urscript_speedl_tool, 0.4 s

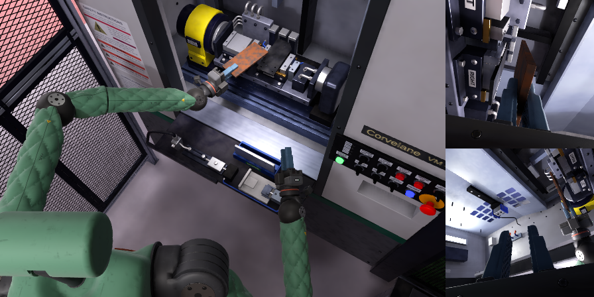R 103 1213 617, -3 -26 97, -40 89 23, 22. L -69 1235 1010, 72 2 69, 2 -100 1, 8. Base. Camera 1468, -8 88 47, 100 9 0

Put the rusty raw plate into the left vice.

speedl(in_tool([0.117, -0.116, -0.183, 0.44, 0.35, 0.49]), a=5) # right
rq_move(204) # right
speedl(in_tool([0.152, -0.027, 0.131, 0.00, 0.47, -0.01]), a=5) # left
rq_move(255) # left
set_base([0.000, 0.000, 0.000])
